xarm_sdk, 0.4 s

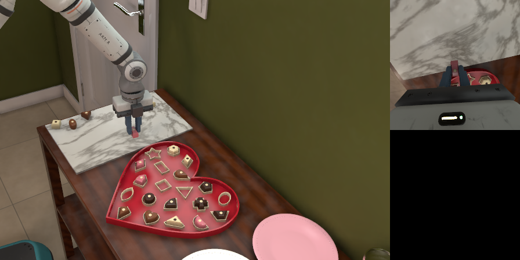R 574 8 852, 0 0 -100, 100 2 0, 17. Base. Camera 270 -938 1657, 38 68 -63, 90 -43 8
arm.set_servo_cartesian([574.0, 7.8, 852.1, 179.8, 0.1, 91.4])
arm.set_gripper_position(134)
base.move(0.0, 0.0, 0.0)

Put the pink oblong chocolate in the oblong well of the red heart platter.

arm.set_servo_cartesian([607.3, -102.3, 844.3, 179.8, 0.3, 98.3])
arm.set_gripper_position(118)
base.move(-0.1, 0.0, 0.0)
